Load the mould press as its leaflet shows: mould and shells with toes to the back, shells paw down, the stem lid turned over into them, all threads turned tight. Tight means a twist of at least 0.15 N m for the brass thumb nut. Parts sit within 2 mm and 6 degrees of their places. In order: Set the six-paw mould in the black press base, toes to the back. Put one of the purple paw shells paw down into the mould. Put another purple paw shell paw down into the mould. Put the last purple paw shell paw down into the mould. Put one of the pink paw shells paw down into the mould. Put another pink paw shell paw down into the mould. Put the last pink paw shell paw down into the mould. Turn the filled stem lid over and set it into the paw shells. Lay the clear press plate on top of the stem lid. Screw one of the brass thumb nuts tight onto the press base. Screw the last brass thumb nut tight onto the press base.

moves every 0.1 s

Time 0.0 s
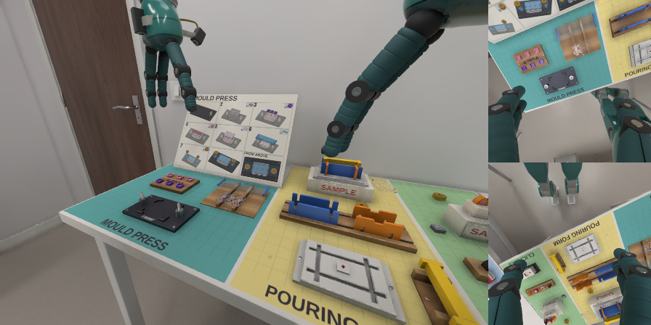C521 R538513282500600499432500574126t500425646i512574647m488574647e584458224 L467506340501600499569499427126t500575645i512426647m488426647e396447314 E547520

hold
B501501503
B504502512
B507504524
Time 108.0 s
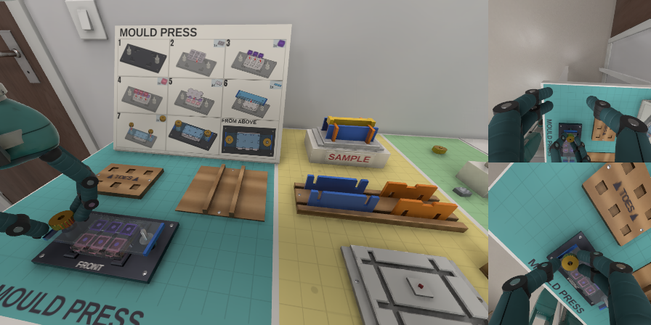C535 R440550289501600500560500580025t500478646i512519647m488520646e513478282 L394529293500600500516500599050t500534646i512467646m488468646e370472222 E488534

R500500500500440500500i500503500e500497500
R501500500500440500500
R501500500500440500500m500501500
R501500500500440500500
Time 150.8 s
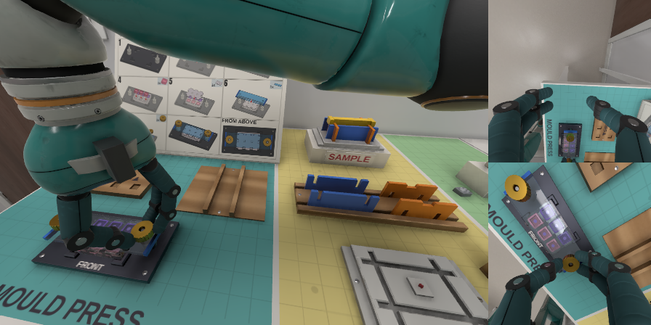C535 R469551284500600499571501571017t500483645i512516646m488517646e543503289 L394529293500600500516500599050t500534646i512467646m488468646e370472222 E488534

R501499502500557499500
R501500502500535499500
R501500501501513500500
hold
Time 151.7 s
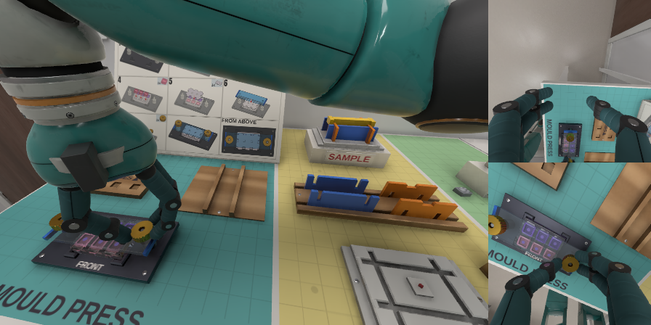C535 R469551285501600500588500547019t500481646i512516646m488517646e542506287 L394528293500600500516500599050t500534646i512467646m488468646e370472222 E488534

R502500499500442500500t500498499i500503500m500504500e504482510
R502500499500440500500i500503500m500503500
R501500500500441500500m500501500
R500500500500441500500
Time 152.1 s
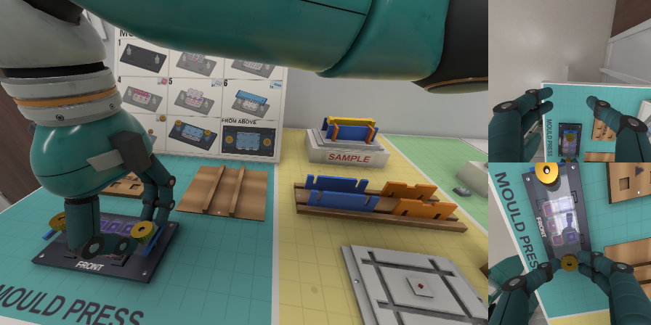C535 R469551284501600500520500598024t500478645i512519646m488520646e543499291 L394529293500600500516500599050t500534646i512467646m488468646e370472222 E488534

R500500500500441500500m500499500
R501500500500441500500
R501499500500441500500
R501499500500441500500t500499500i500501500m500501500
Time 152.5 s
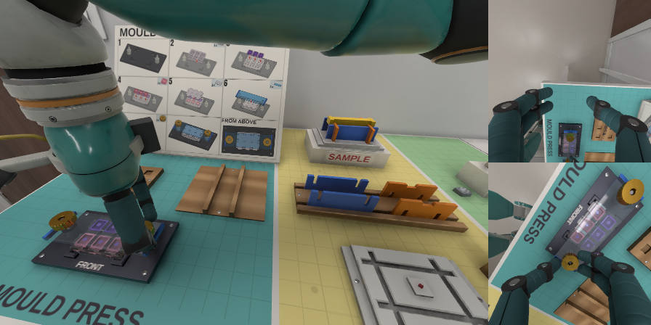C535 R470551284501600500438500578024t500479645i512519646m488520646e543494293 L394529293500600500516500599050t500534646i512467646m488468646e370472222 E488534

R500500501500441500500t500499501m500501501e500486504
R500500501499441500500
R500500501500441500500i500501500
R500500501500441500500
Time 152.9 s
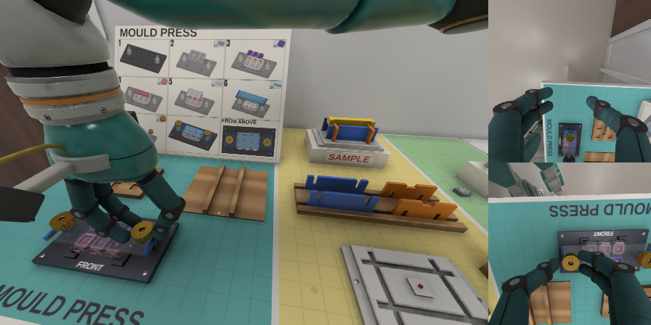C535 R470551285500600500400500502026t500478646i512520646m488521647e543489294 L394529293500600500516500599050t500534646i512467646m488468646e370472222 E488534

R500500501500442500500i500501501m500501500
R500500501500442500500m500501500
R499500500500441500500
R499500500500441500500e497489502
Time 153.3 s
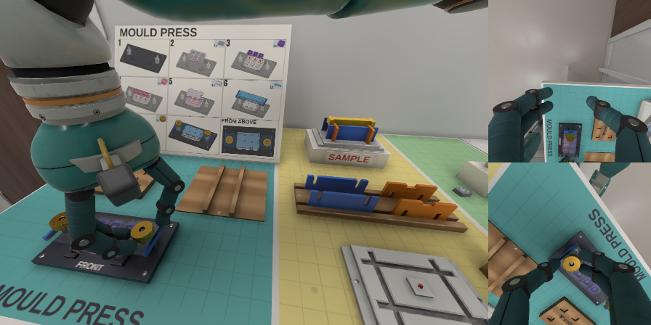C535 R470551285500600499434500425027t500478646i512522647m488521647e543485295 L394529293500600500516500599050t500534646i512467646m488468646e370472222 E488534

R499500500500441500500
R499500500500441500500
R499500500500441500500
R499500500500441500500
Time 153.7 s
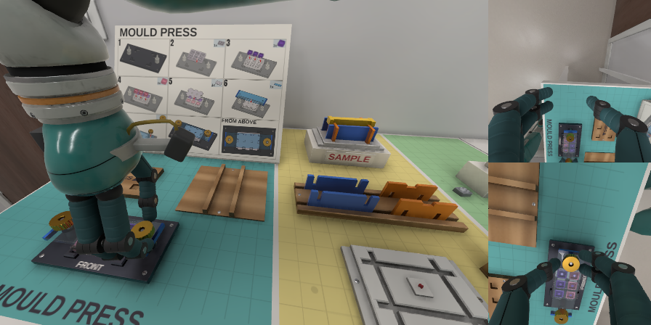C535 R469551285501600499516499401027t500478646i512521647m488522647e542482295 L394529293500600500516500599050t500534646i512467646m488468646e370472222 E488534

R499500500500441500500
R499500499500441501500t500501500i500495500m500496500
R500500499500441501500i500494500m500495500e499492501
R500500499500445500500m500495500
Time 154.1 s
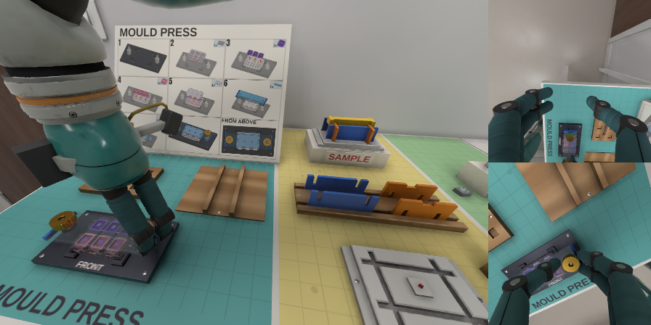C535 R469551285500600499586499450023t500478646i512518647m488519647e541479296 L394529293500600500516500599050t500534646i512467646m488468646e370472222 E488534

R500500499500465500500t500504499i500498499m500498499
R500500500500491500500t500511497i500494498m500494498
R500500501500523500500t500517494i500488495m500489496
R500500501500547500500t500523489i500482492m500483493
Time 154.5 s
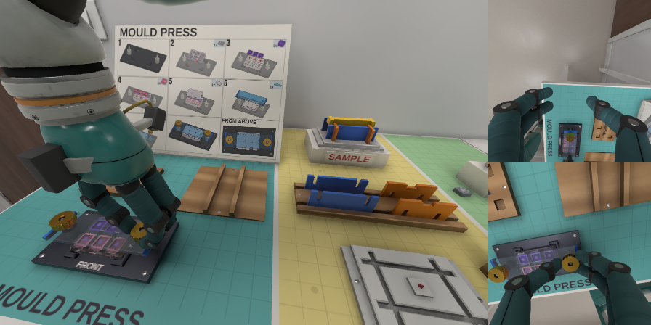C535 R469551285501600499593499464017t500482645i512516646m488516646e541479296 L394529293500600500516500599050t500534646i512467646m488468646e370472222 E488534

R501500501500558500500
R501500501500560500500t500523489i500482492m500482492e501503500
R501499500500560500500t500522490i500482493
R501499500500559500500
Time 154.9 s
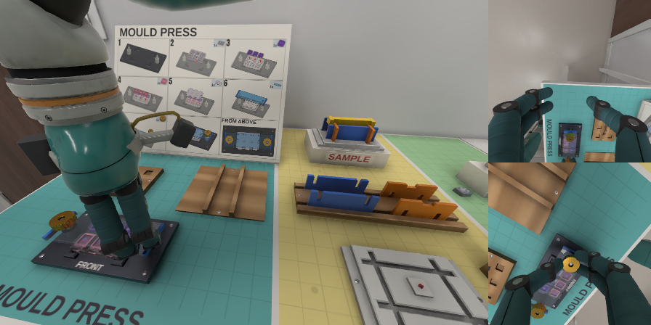C535 R469551285500600500533499406015t500483644i512515646m488516646e542481296 L394529293500600500516500599050t500534646i512467646m488468646e370472222 E488534

R501499500500559500500
R501499500500560499500
R501499500500560500500
R500499500500560500500
